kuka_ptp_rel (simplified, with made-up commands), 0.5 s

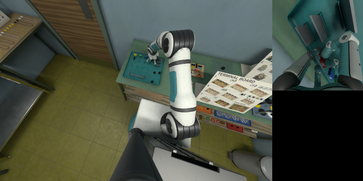R joints -24 55 85 -38 26 -44, 709 214 19, 39 -12 -91, -13 97 -18, 20, tips 0 0 147, 25 -8 108, 16 22 108, -16 22 108, -26 -8 108. Torso joints 698. Base. Camera -4 204 818, 35 10 -93, 28 -96 0

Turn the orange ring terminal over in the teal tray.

PTP_REL {A1 0.88, A2 -0.69, A3 0.66, A4 4.56, A5 0.90, A6 7.75}
GRIP(23.0)
